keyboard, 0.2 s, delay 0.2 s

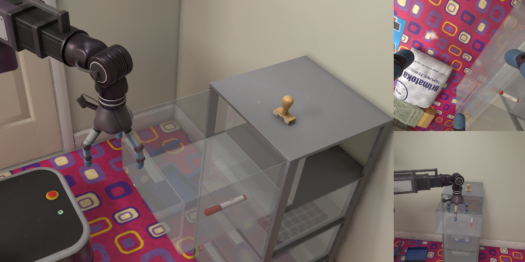R -143 785 842, 0 100 0, 86 0 51, 120, tips 0 -68 147, 59 34 147, -59 34 147. Camera 1031, 4 64 77, 100 -7 0

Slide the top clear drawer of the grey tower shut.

> f20
